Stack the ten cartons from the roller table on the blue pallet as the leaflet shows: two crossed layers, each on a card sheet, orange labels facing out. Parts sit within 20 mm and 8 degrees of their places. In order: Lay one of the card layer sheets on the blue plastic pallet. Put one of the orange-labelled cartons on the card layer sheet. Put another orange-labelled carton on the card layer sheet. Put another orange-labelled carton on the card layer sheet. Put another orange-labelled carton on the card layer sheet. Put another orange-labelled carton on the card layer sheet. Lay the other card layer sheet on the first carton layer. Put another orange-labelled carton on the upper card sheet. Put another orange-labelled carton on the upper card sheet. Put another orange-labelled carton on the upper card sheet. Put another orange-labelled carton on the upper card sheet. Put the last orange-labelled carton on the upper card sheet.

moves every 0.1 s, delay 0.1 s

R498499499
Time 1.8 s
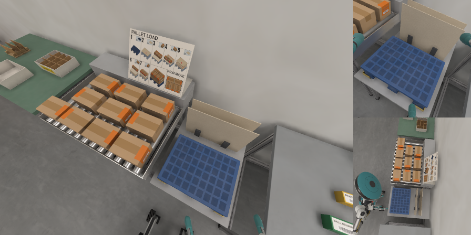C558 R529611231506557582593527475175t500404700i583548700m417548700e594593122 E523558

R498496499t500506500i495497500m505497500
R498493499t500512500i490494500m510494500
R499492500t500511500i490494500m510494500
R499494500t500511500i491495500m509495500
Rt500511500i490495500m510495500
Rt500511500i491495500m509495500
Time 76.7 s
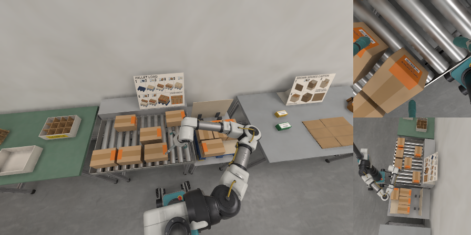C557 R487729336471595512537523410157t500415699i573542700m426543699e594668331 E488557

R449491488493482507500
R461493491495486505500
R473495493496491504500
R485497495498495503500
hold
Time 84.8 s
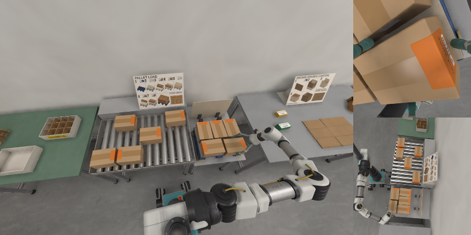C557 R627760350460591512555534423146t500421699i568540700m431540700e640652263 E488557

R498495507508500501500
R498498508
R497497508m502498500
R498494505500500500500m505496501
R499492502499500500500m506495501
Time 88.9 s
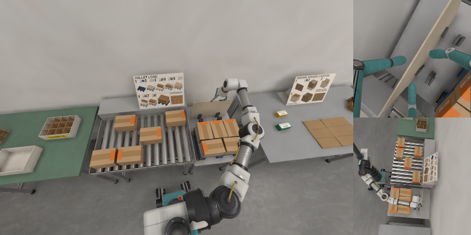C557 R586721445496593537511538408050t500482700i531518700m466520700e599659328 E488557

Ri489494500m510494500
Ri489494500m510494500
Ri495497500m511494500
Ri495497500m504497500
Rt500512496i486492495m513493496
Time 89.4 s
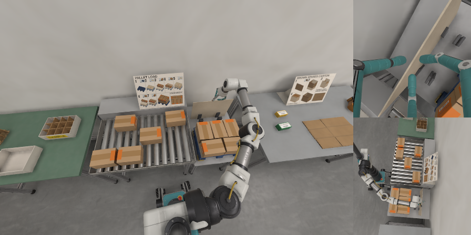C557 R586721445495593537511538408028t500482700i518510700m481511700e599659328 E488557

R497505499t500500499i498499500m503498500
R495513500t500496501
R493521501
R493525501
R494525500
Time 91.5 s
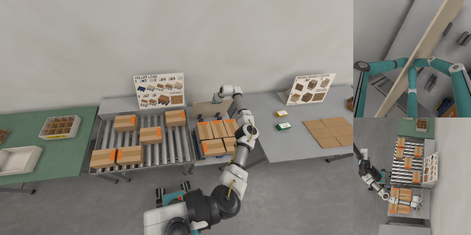C557 R584737446496593537511538408004t500488700i505504701m494504700e596666329 E488557

Rt500510497i491494495m508495496
Rt500515495i485490492m514491493
Rt500516494i482489491m517489492
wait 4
R498497498
hold
hold
hold
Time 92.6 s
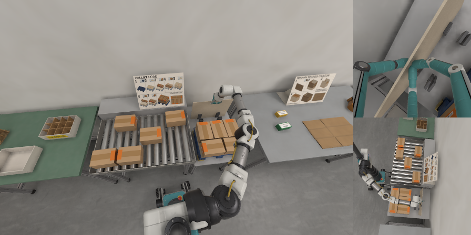C557 R584737446496593537511537408002t500490700i504504699m495504699e596666329 E488557

R499484498
R499471498
R499455498
R499449496
R499445494
R500445489
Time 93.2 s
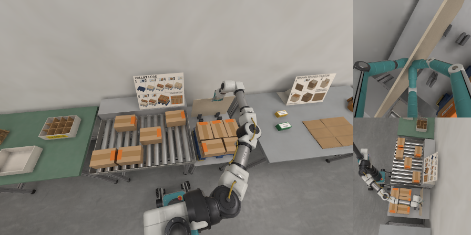C557 R584725446496593537511537408002t500490700i504504699m495504699e597661329 E488557

R501447481
R502450473
R503454468m516490492
R503457467
R502462471
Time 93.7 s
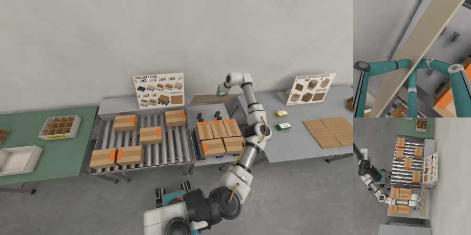C557 R585701436496592538511538408000t500491699i503504699m495504699e607651322 E488557

R501470477
R500481485
hold
hold
hold
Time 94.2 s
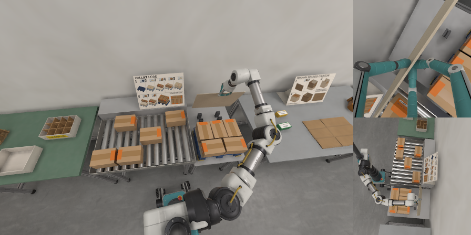C557 R586691429496593538511538408000t500491699i503504699m495503699e611649319 E488557

hold
hold
R500499485
R501500471501499499500
R504501454
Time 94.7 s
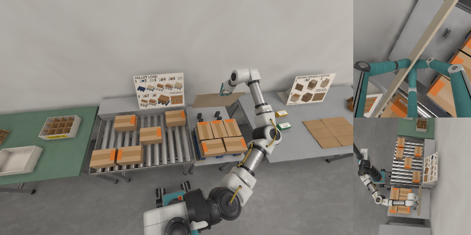C557 R586691427496593537511537408000t500491699i503504699m495503699e614650315 E488557

R505501445502498500500
R506502440502498500500
R505503439501497500500
R505504438501497500500
R505506439501498500500
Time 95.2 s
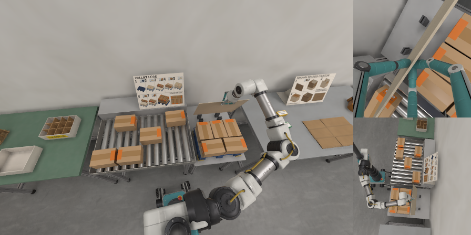C557 R588693404496591540514541410000t500491699i503504699m495503699e630653295 E488557

R505509439502499500500
R505511440502499500500
R505514442502499500500
R504515444502499501500
R504515446503500501500e512502438
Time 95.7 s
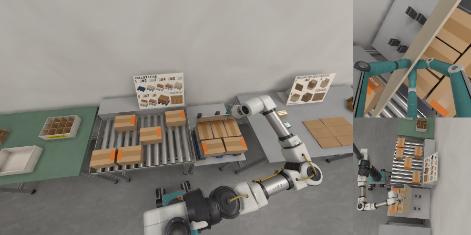C557 R591698378496590544516544412000t500492699i503504699m495503699e639653269 E488557

R504515448503500501500
R504518451503500501500
R504522454503500501500
R503527459503500501500
R503530464503500501500e496502446
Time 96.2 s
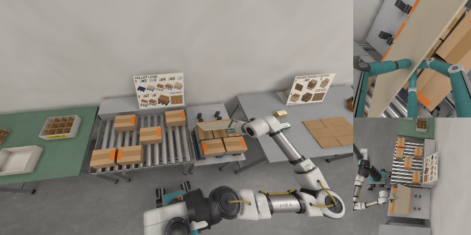C557 R593706359495587549515549414000t500492698i503504699m495504699e641654248 E488557

R502533468503501501500e494503453
R502535471503501501500e493503456
R502536474502501502500e492502464
R502537476
R501538478500501501500
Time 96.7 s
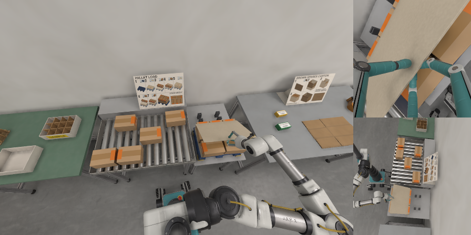C557 R595722345494584554513554417001t500492698i503505699m495505699e638655225 E488557

R501538480t500508498i489490495m511492495
R500536483500501500500t500506499i492492496m508493496
R500534486499501500500e498503494
R500532489
R500531491497501500500
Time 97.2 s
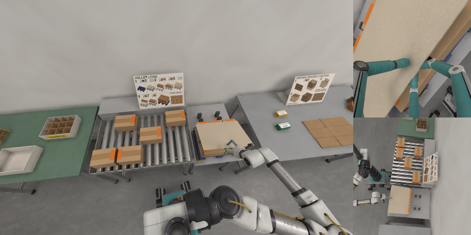C557 R596738337494583556511556418007t500489699i504508701m495508700e637655219 E488557

R500529493
R500526494
R500517496
hold
R499502499
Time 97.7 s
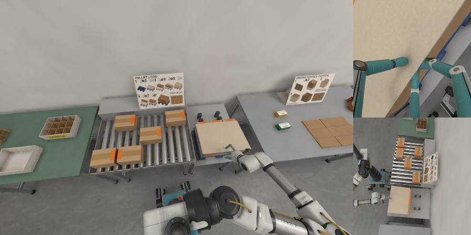C557 R597749335493583556510556418011t500486700i504510701m495510701e637656220 E488557

hold
hold
R497500504
R496500509
R495500512e506505515
R495500511
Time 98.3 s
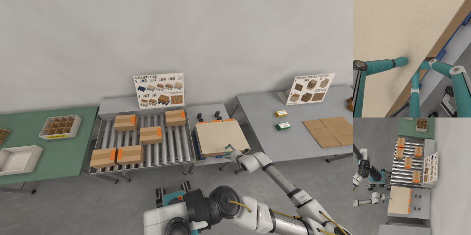C557 R596749336494583555510556418012t500486700i504510701m495510701e638656223 E488557

R496500507498501500500
Ri491489495m508489495
Rt500505499i499493497m501493497
Rt500491500i513502499m487501499
Rt500482500i523507499m478507499
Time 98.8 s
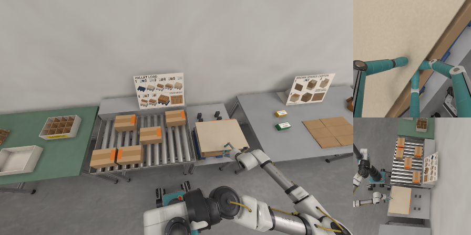C557 R595749338494583555509556418012t500485700i504510701m494510701e638658224 E488557

R499499501499500500500t500482500i524508500m478508500
Rt500490500i513505500
Rt500498500m496501500
hold
R499499499t500498500i502501500m498501500
